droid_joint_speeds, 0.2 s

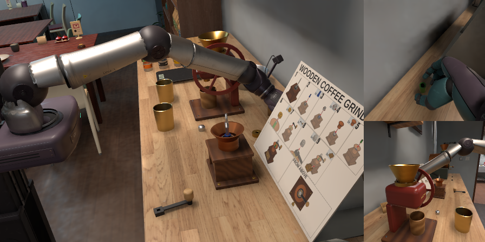R joints -11 84 15 37 103 -49 -34, 845 100 955, 56 14 -82, 25 -97 0, 23, tips 15 20 124, 15 74 125, 6 43 74, -10 40 66, -21 39 60. Torso joints 834. Base. Camera 389 -912 1555, 6 88 -47, 98 -13 -12

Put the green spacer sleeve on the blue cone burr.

[0.01, 0.10, 0.01, -0.09, -0.02, 0.02, -0.01, 0.76, 0.000, 0.000, 0.000, 0.000, 0.000, 0.000, 0.000, 0.000, 0.000, 0.000, 0.000, 0.000, 0.000, 0.000, 0.000, 0.000, 0.000, 0.000, 0.00]
